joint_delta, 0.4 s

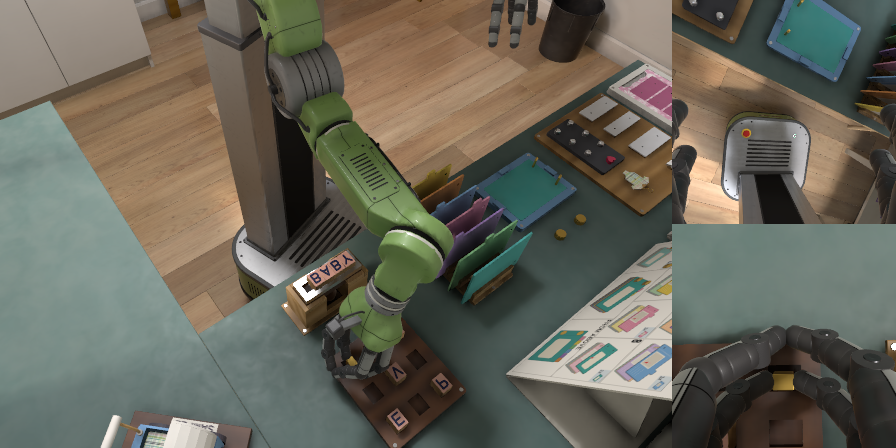R joints 26 6 10 72 5 -100 -154, 411 -476 39, -12 -42 -90, -95 31 -1, 0, tips 18 -5 147, 18 8 146, -18 13 147, -18 -15 147. L joints 5 -48 51 119 143 136 -132, 347 160 257, 28 -21 -94, 10 -97 24, 126, tips 18 74 147, 18 -74 147, -18 -74 147, -18 74 147. Torso joints 830. Base. Camera 559 -724 805, -33 49 -81, 82 57 1

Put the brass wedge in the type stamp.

R499461555570548398514500t500503499i500495498m500494498r500506498 L501499500501500500500500 B500500500
